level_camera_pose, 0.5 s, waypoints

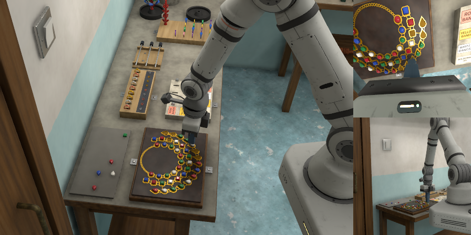R 78 937 848, 0 100 0, 23 0 97, 0. Base. Camera 995, 2 70 71, 100 -3 0
R520734462500600500523500597000 B500500500

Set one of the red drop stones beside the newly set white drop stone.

R494734448499600500469500595000
